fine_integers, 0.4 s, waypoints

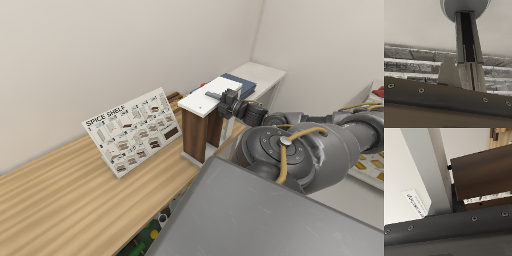R 342 -625 330, 99 -15 0, 0 0 -100, 15. L 400 161 248, -58 4 -82, -23 -96 12, 0. Base. Head -59 42. Camera 93 -73 693, 38 -64 -67, -86 -51 0
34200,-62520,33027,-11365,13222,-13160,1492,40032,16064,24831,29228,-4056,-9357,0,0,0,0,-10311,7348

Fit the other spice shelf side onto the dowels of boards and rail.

34186,-62427,32040,-11378,13193,-13196,16,40019,16124,24825,29224,-4058,-9354,30,9,0,3,-10283,7348
